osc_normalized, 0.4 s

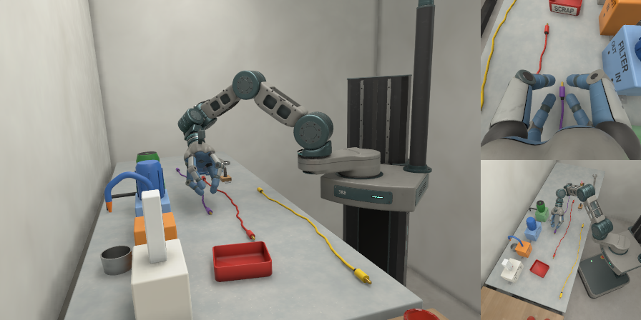R 455 -346 85, 39 56 -73, 29 -83 -48, 36, tips 0 -27 158, 28 0 157, 0 28 157, -28 0 157. Base. Camera 1236 365 391, -79 -58 -21, -58 81 -6

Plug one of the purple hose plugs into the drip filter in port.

[-0.002, -0.034, -0.238, -0.013, 0.005, 0.002, 0.55, 0.000, 0.000, 0.000, 0.000, 0.000, 0.000, 0.000, 0.000, 0.000, 0.000, 0.000, 0.000, 0.000, 0.000, 0.000]
